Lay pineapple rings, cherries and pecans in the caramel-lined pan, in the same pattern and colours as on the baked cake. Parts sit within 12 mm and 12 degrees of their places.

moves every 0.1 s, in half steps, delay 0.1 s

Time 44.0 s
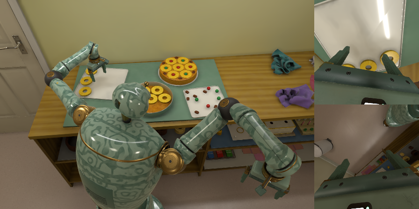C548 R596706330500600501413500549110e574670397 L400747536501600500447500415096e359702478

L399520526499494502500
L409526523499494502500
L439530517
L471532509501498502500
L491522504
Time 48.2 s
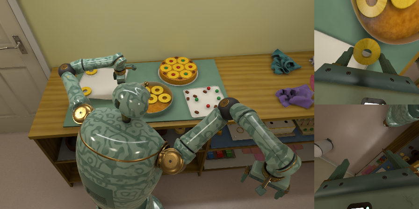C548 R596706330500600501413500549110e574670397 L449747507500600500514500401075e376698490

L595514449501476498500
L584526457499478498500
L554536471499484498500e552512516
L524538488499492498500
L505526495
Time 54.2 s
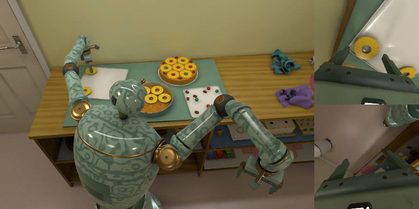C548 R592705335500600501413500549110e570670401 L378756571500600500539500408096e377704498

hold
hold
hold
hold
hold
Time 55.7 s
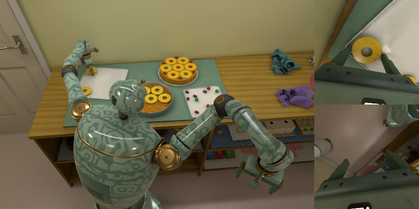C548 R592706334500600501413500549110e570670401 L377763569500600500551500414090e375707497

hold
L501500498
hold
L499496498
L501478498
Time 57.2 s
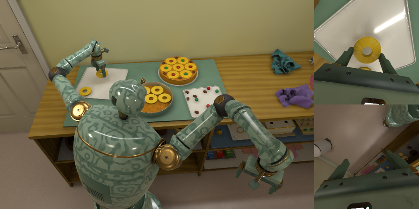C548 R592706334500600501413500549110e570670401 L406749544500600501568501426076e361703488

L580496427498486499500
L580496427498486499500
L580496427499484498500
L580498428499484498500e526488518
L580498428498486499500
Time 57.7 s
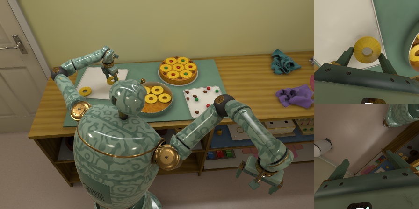C548 R592706334500600501413500549110e570670401 L427748525500600501578501437076e364703489

L580496427498486499500
L580496427499484498500
L580496427499484498500
L580498427498484499500
L580498427500486500500
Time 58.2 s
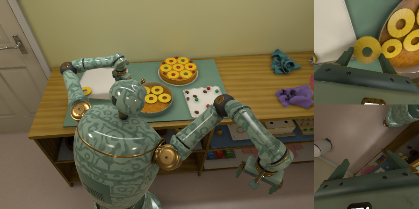C548 R592706334500600501413500549110e570670401 L449747506500600501586500449076e376700496

L580496427501486498500
L580496427499484498500
L580498427498484499500
L580504428498486499500
L572508435499486498500
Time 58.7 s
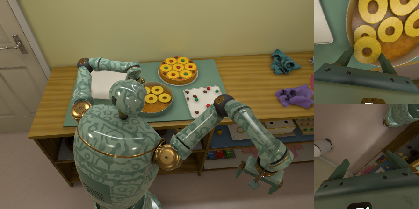C548 R592706334500600501413500549110e570670401 L471747486499600501592501461076e398699503

L550516454499490498500
L528520474
L511518489498498499500
L505510495
hold
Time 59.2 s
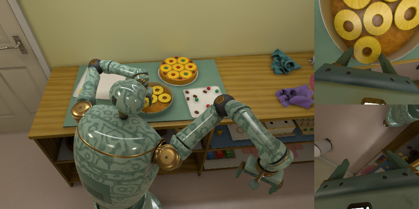C548 R592706334500600501413500549110e570670401 L480751478500600500594500467076e413702505

L501500498
hold
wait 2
L497514495
L496528493
L495536495
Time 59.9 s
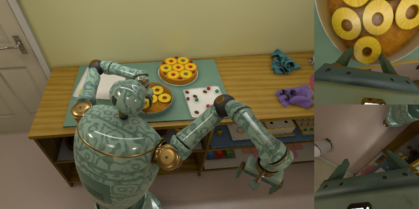C548 R592706334500600501413500549110e570670401 L480754477500600500594500467076e413703505

L495538495
L497532497
L497524497500500500512
L498512499
hold
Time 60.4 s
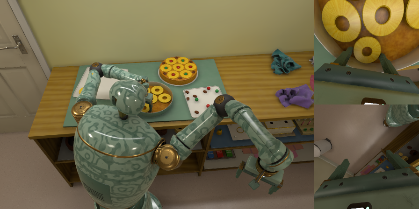C548 R592706334500600501413500549110e570670401 L479762477500600500594500467088e413709505

hold
L501496498
L501476498
L498452499500500500508
L488428505
L472416511
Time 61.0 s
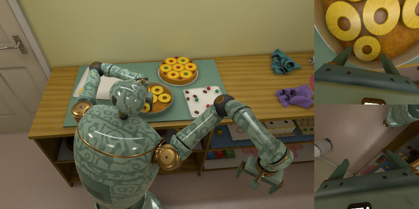C548 R592706334500600501413500549110e570670401 L480757477500600500594500467093e413706505

L445428520
L421454530
L405480536
L399496537
L399506537
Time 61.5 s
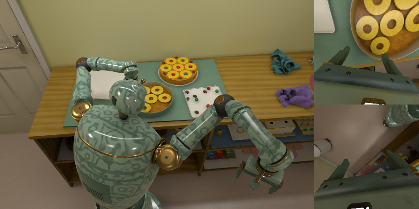C548 R592706334500600501413500549110e570670401 L463742483501600500594499467096e394698502

L398510539
L398510539
L398510539
L398510539
L398510539
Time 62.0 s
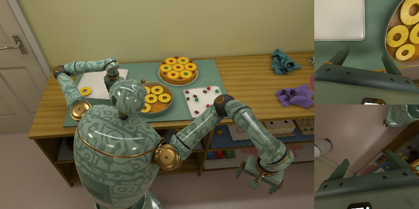C548 R592706334500600501413500549110e570670401 L436744493501600500594499467096e364703490

L398510539
L398512539
L396512538
L396510540
L398512539
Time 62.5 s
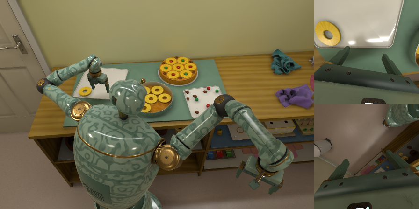C548 R592706334500600501413500549110e570670401 L408747504501600500594499467096e346711472

L398514539
Re499500502 L403520538e478520459
L412526534
L440532523
L470534511
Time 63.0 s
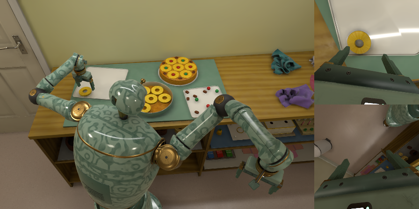C548 R592706334500600501413500549110e570670401 L383751514501600500594499467096e339716459

L488524505
L495512503
hold
hold
hold
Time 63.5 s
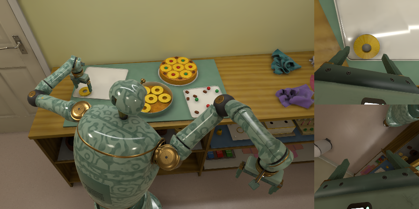C548 R592706334500600501413500549110e570670401 L379757515500600500594500467096e338717457

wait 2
L498514499500500500495
L498528499
L499530498
L499524498
hold
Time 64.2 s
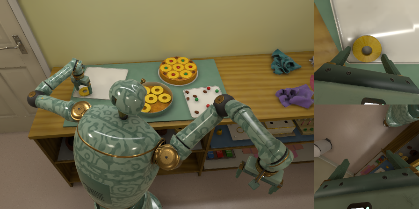C548 R592706334500600501413500549110e570670401 L378762515500600500594500467091e338718456

L500504500
L500500500
L500498500500500500484
hold
hold
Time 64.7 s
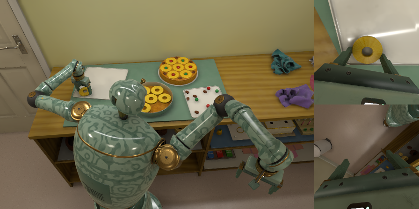C548 R592706334500600501413500549110e570670401 L378763515500600500594500467081e338718456

hold
L501488498
L501466498
L518448495500494500497
L549442487500486500500
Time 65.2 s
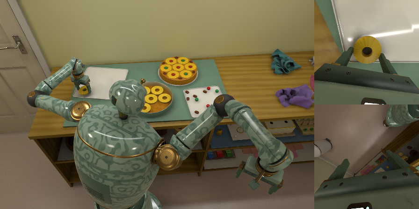C548 R592706334500600501413500549110e570670401 L379758515500600500595500468077e338717456

L577452477500482500500
L593472470500480500500
L602488468500478500500
L604498468500478500500
L604500468499478498500
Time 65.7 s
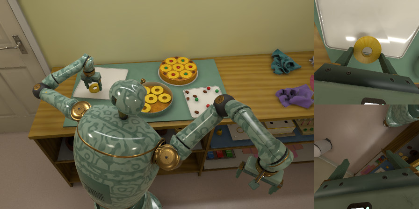C548 R592706334500600501413500549110e570670401 L402750508499600500599501485076e343713467

L605500466499478498500e549472563
L605500466501478498500e559466566
L604500468501480498500e569466565
L604500468499480498500
L607500467499478498500
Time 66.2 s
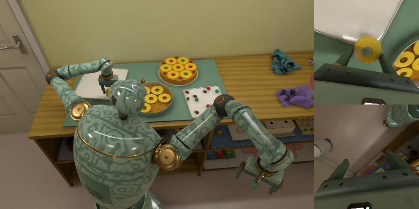C548 R592706334500600501413500549110e570670401 L430750500499600500600501505076e358705485

L605500466501478498500
L604500468501478498500
L606500469499478498500
L606500469499480498500
L606500469501480498500e615492525
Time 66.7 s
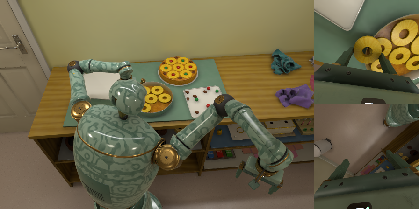C548 R592706334500600501413500549110e570670401 L459750491500600500597500526076e385701500

L606500469501478498500
L606500469501478498500
L606502469501478498500
L604504468501478498500
L602512470501480498500
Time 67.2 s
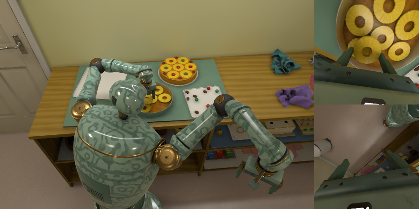C548 R592706334500600501413500549110e570670401 L487750483499600500589500545076e416700504

L581520477501484498500
L545528485501490498500
L518526495501494498500
L506516500
L504506499
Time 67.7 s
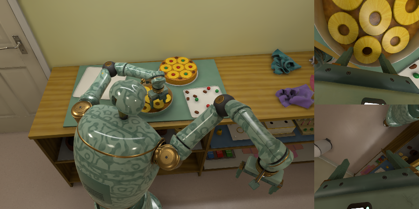C548 R592706334500600501413500549110e570670401 L502756479500600500584500554076e433704501

hold
L500500500
hold
hold
hold
L501506496
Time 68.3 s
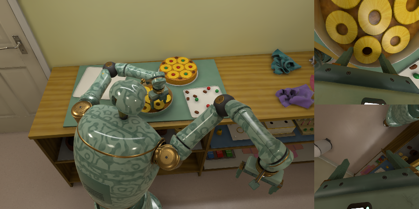C548 R592706334500600501413500549110e570670401 L502756479500600500584500554076e434705501

L502516492
L500520494
L499520496
L501518498
L500514500500500500512
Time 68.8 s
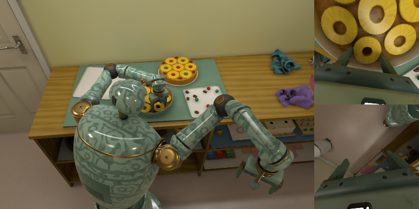C548 R592706334500600501413500549110e570670401 L503761478500600500584500554076e434707501

hold
hold
hold
L498496499
L498478499
L500454500500500500522
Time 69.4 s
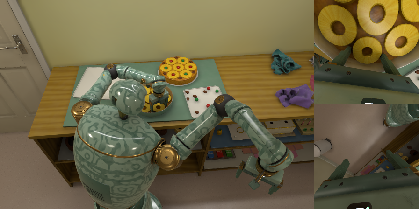C548 R592706334500600501413500549110e570670401 L503762478500600500584500554088e434708501

L498426501
L491408504
L469410516
L446422529
L425448538
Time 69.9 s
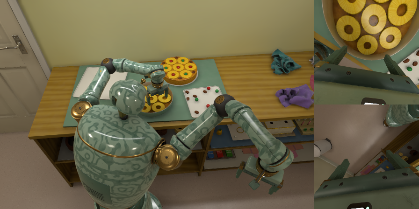C548 R592706334500600501413500549110e570670401 L500743479500600500584500554110e431696501

L413470547
L408482549
L405486551
L405488551
L405488551499500502500
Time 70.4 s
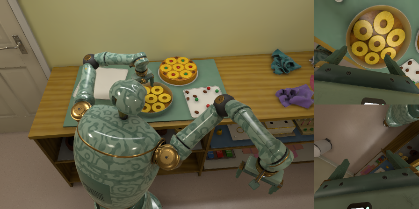C548 R592706334500600501413500549110e570670401 L477734492501600500584499554110e406692502

L405488551
L405488551
L406488549
L413488545
L432492537
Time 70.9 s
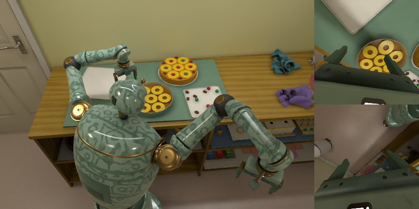C548 R592706334500600501413500549110e570670401 L451730505501600500584499554110e381692497

L451496526
L474498513
hold
hold
hold
